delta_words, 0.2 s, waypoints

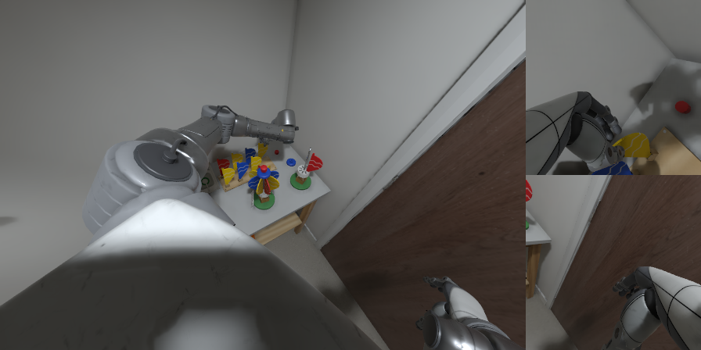R 436 583 2, 0 100 0, 69 0 73, 104, tips 9 -10 133, 25 112 135, 7 113 135, -11 113 131. L 5 683 723, -33 93 -18, 41 -3 -91, 18, tips 16 -34 134, 26 -68 135, 7 -68 135, -11 -43 71. Base. Head 43 54. Camera 1603, 0 81 59, 100 0 0

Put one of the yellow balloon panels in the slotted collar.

R right 0 L right 1 down 16 near 1 tipaway 0 close 1t500500500i500500500m500501499r500500499 B500500500
